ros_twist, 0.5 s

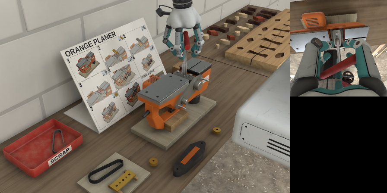R 501 -156 255, -10 -6 -99, -85 -51 12, 50, tips 0 -32 147, 31 -10 147, 19 26 147, -20 27 146, -32 -10 147. Base. Camera -1 673 698, 53 -65 -54, -78 -63 0

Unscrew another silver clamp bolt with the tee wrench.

twist: {linear: {x: 0.000, y: 0.000, z: 0.000}, angular: {x: 0.00, y: 0.00, z: 0.00}}
gripper: {position: 0.032}
thumb: {thumb_x: 0.000, thumb_y: 0.015, thumb_z: 0.000}
index: {index_x: -0.016, index_y: 0.005, index_z: 0.000}
middle: {middle_x: -0.011, middle_y: -0.014, middle_z: 0.000}
ring: {ring_x: 0.007, ring_y: -0.008, ring_z: 0.002}
little: {little_x: 0.013, little_y: 0.005, little_z: 0.000}
cmd_vel: {linear: {x: 0.000, y: 0.000}, angular: {z: 0.000}}
